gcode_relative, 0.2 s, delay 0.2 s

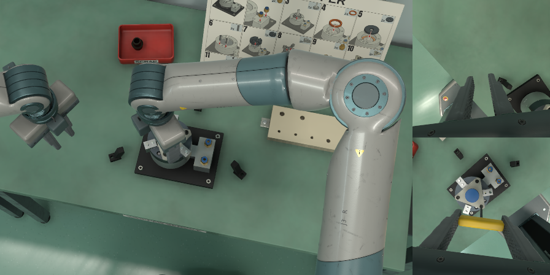R 478 85 213, 0 0 -100, -79 -61 0, 79. L 474 306 159, 0 0 -100, 83 -56 0, 29. Base. Camera 119 -40 1328, 32 3 -95, 13 -99 1

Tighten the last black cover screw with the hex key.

T1 G91 G1 X0.3 Y-0.1 Z-0.3 A0.2 B-0.2 C24.9 S69.0
T2 G91 G1 X0.0 Y-0.3 Z0.1
